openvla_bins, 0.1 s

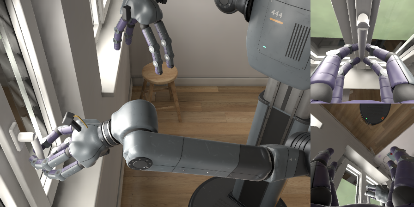R -36 -143 889, 0 76 65, 70 46 -54, 151, tips 22 -87 176, 22 87 176, -22 87 176, -22 -87 176. L -268 133 751, -88 35 32, 0 -66 75, 9, tips 22 14 176, 22 -15 177, -22 -14 176, -22 12 176. Camera 1889, 0 -76 -65

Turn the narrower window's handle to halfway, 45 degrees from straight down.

128 128 127 128 128 128 255 128 128 128 128 128 128 128 128 128 128 128 128 129 122 133 140 128 127 0 128 121 125 128 138 122 128 138 122 128 118 123
